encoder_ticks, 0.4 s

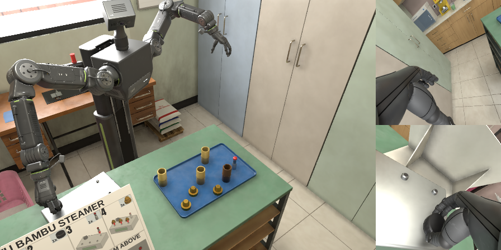R joints 32 128 -88 101 139 -6 -16, 206 -679 95, 0 0 -100, 77 -63 0, 31, tips 12 16 104, 21 58 105, 5 60 106, -8 35 48, -18 35 43. L joints 26 118 -15 122 103 -54 27, 413 389 296, 0 0 -100, -100 0 0, 81, tips 13 10 103, 18 -89 104, 3 -90 105, -11 -90 102, -24 -88 86. Torso joints 732. Base. Camera 915 -991 929, -36 70 -62, 89 45 -2
2413,3510,1051,3202,3630,1977,1863,31,12,16,104,21,58,105,5,60,106,-8,35,48,-18,35,43,2348,3388,1879,3434,3216,1429,2351,81,13,10,103,18,-89,104,3,-90,105,-11,-90,102,-24,-88,86,732,0,0,2048

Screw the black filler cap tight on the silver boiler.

2484,3510,1026,3191,3609,1935,1817,33,12,14,105,21,59,105,6,62,106,-9,35,48,-18,35,43,2349,3388,1878,3434,3217,1429,2351,81,13,10,103,18,-89,104,3,-90,105,-11,-90,102,-24,-88,86,732,0,0,2048
